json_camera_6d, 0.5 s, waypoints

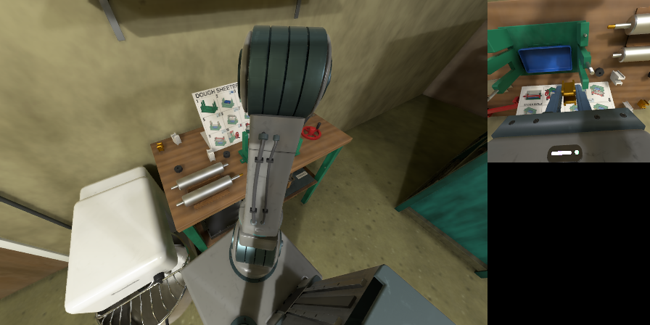R 59 -169 702, -11 48 87, -85 40 -33, 25. Base. Head -38 50. Camera 635, 0 -65 -76
{"arm": {"position": [0.059, -0.169, 0.702], "rotation": [0.513, 0.776, -0.367, -0.851, 0.404, -0.335], "gripper": 0.025}, "base": [0.000, 0.000, 0.000], "head": [-0.668, 0.868]}

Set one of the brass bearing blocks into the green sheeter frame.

{"arm": {"position": [0.236, -0.224, 0.768], "rotation": [0.492, 0.787, -0.373, -0.864, 0.387, -0.322], "gripper": 0.015}, "base": [0.000, 0.000, 0.000], "head": [-0.668, 0.868]}
